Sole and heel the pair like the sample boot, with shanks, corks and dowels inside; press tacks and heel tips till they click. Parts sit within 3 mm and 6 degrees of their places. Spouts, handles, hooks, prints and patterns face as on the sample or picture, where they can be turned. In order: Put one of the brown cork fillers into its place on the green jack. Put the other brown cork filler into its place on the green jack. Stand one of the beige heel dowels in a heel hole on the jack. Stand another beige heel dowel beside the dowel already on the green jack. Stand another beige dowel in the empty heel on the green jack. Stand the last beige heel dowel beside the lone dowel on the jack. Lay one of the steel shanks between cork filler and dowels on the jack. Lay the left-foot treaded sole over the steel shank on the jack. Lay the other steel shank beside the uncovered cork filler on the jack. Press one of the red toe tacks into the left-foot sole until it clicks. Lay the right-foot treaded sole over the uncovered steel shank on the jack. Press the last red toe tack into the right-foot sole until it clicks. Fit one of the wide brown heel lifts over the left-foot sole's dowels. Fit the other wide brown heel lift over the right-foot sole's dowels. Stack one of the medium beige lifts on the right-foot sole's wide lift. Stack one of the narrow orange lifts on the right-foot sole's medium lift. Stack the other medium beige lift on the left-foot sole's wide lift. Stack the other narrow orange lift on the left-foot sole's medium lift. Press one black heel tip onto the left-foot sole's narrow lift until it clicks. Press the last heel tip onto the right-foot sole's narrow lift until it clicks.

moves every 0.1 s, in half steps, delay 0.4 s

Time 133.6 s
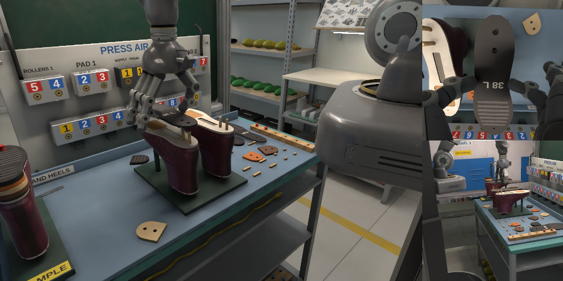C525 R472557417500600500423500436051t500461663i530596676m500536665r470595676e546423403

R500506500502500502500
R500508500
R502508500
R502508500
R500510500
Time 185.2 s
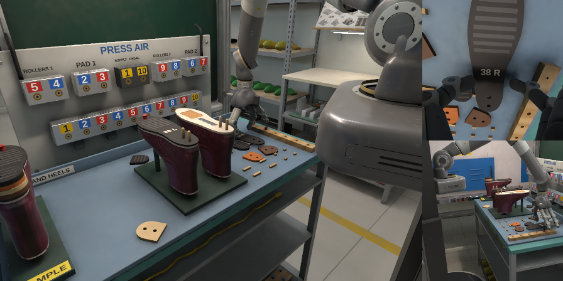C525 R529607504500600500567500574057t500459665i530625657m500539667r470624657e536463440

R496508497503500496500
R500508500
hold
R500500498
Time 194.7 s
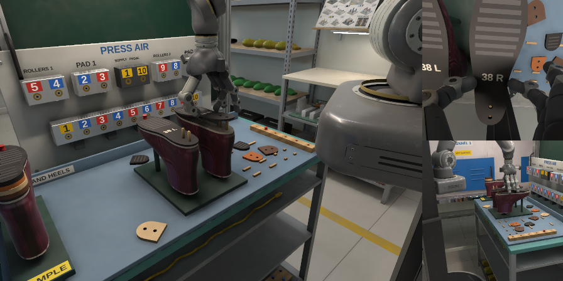C525 R495563437498600500575501566052t500461663i530595676m500536665r470595676e535421382

hold
hold
hold
Rt500515494i500499500m500479493
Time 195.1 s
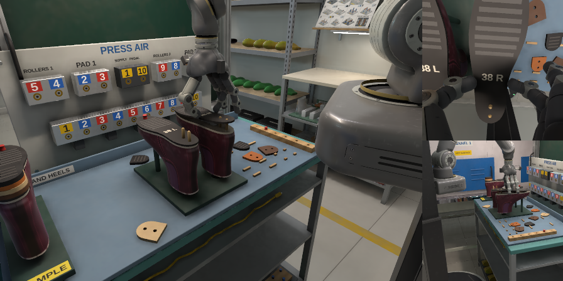C525 R495564437498600500575501566052t500461663i530595676m500536665r470595676e534421382

hold
R500498500502500502500
R500498500505500505500
R502502500505500505500
R500506502
R500508502
R500510502
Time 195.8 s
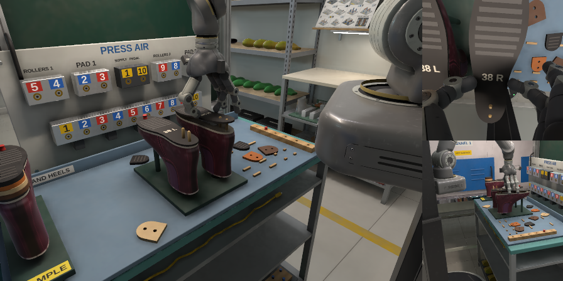C525 R495564437498600501575501566051t500461663i530594676m500536666r470595676e535421382

R500514502500502502500
R500518502
R502518502
R500516502
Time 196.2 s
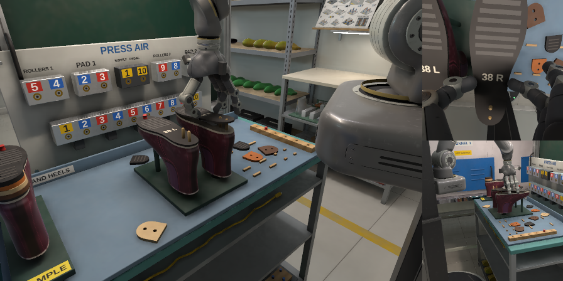C525 R495564437496600503575502566052t500461663i530594676m500536666r470595676e536421382

R500516502
R500516502
R500516502
R500516502
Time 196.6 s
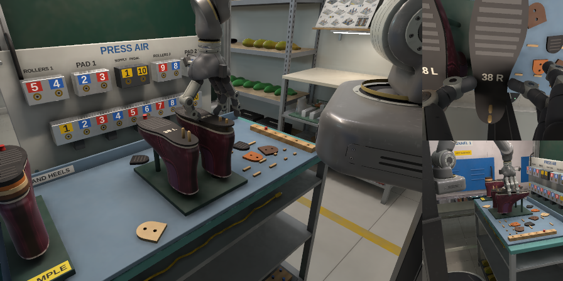C525 R495566437495600502575502566052t500461663i530594676m500536666r470595676e535421383

R500518502
R500500502500500500500
hold
Rm500479492
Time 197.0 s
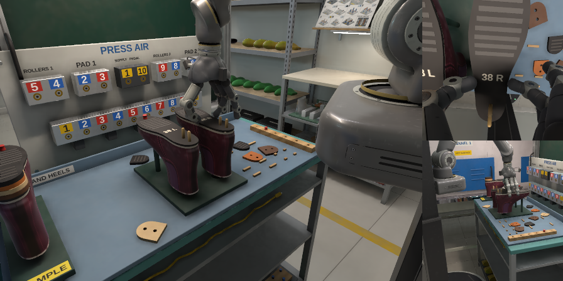C525 R495568437495600503575502566052t500461663i530594676m500536665r470595676e534422384

hold
hold
hold
R500500500
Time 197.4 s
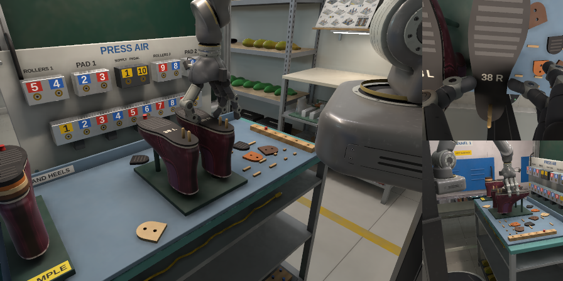C525 R495568437495600503575502566052t500461663i530594676m500535665r470595676e534422384

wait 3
Rt500514495m500480493
Rt500507498m500490497
R500500502t500500501m500500501
Rt500499502m500502503
Rt500498503
hold
hold
Rm500500501
hold
R500496498
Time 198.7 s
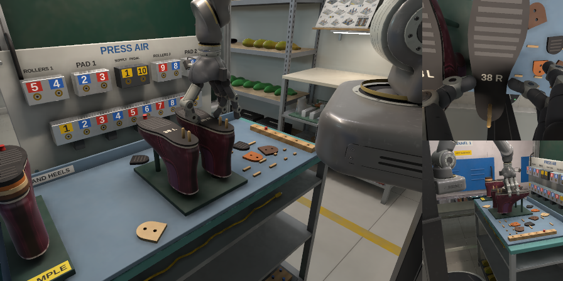C525 R495568438495600503575502566054t500460665i530594676m500537667r470595676e534422384

R500482498t500498500
R500468500t500498500i500507497r500507497
R502458502500500498500t500499500i500518490m500501500r500518490
R508464510i500520489m500502500r500520489
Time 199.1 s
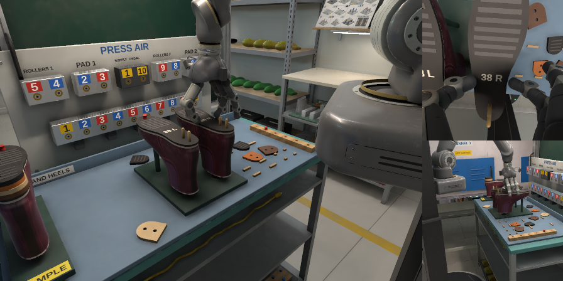C525 R495568438494600503575502566055t500460666i530594676m500538669r470595676e534422384

R518474524i500518488r500519487
R532492543498502498500i500513490r500513490
R547510561i500509493m500501500r500509493
R554524572500500498500i500506495
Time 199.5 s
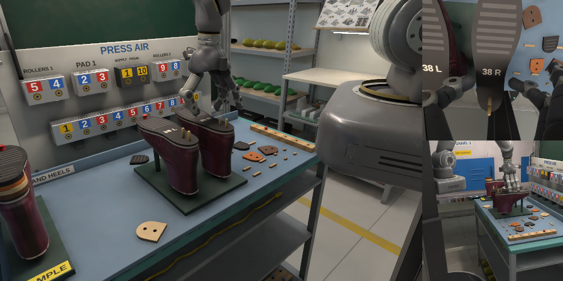C525 R496560438495600503575502566057t500458667i530606671m500538669r470606670e538420381

R560534578501500496500t500500499i500503497m500500499r500503498
R559538580t500507493m500492491
R559540580500500498500t500512491i500501499m500489491
R561542580502500498500m500490494
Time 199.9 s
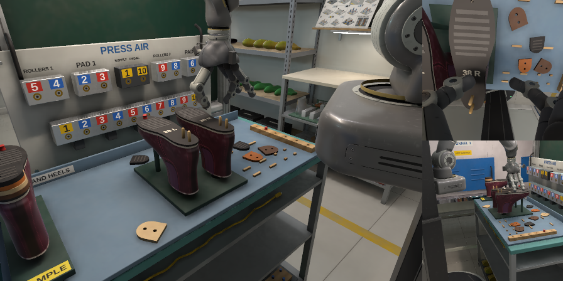C525 R504560449496600503576501565058t500458667i530622659m500539669r470623658e539420385

R562542578502500498500m500492498
R562542578503502496500t500503499
R560544578t500502501m500495500
R560544578500500498500t500503501m500496500
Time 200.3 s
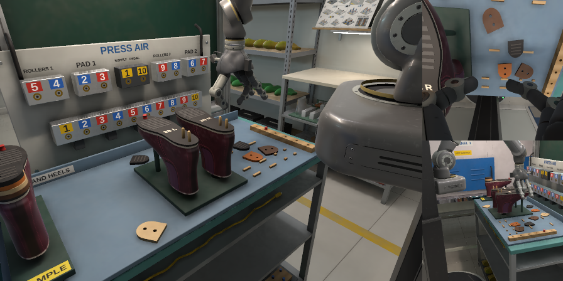C525 R517569467499600502576500565042t500466660i530624657m500531661r470623658e536426398

R560544578500500498500t500506501
R560546578502500498500t500505499i500498502m500496498r500500499
R558546575502500498500t500503500i500500501m500499500r500501499
R558548575503500496500t500502499i500498501m500495498r500501499
